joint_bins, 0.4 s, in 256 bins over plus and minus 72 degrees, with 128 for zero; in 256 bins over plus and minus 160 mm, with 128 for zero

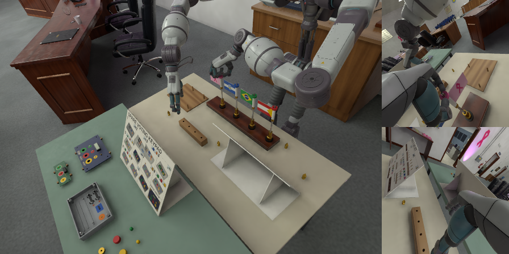R joints 96 52 -108 95 88 -34 -2, 718 -214 238, 0 -1 -100, 71 71 -1, 107, tips 24 -9 153, 30 126 155, 8 112 155. L joints 77 18 -93 126 30 -85 78, 435 -189 259, 3 -3 -100, -86 50 -4, 10, tips 24 -36 133, 26 -77 135, 9 -55 81. Torso joints 566. Base. Camera 1125 620 1017, -32 -60 -73, -79 60 -14

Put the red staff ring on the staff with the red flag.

128 128 128 128 128 128 128 255 126 128 128 129 129 128 128 135 127 128 128 128 128 128 128 128 0 128 128 128 128 128 128 128 128 128 128 128 128 128
